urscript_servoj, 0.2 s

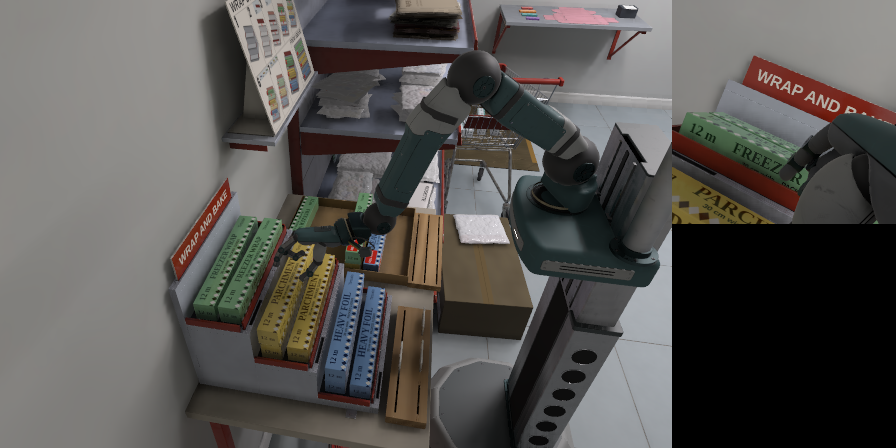R joints -21 46 112 -50 22, 659 255 1106, 47 41 -78, 86 1 52, 34, tips 15 13 124, 15 81 125, 6 43 74. Torso joints 830. Base. Camera 407 986 1845, 15 -77 -62, -98 -19 -1
servoj([-0.3608, 0.8045, 1.9581, -0.8720, 0.3787])
rq_move(163)
set_thumb([0.015, 0.013, 0.124])
set_index([0.015, 0.081, 0.125])
set_middle([0.006, 0.043, 0.074])
set_torso([0.830])
set_base([0.000, 0.000, 0.0000])

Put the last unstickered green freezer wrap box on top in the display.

servoj([-0.3004, 0.7083, 1.9822, -0.7644, 0.3169])
set_index([0.015, 0.080, 0.125])
set_base([0.000, 0.000, 0.0002])
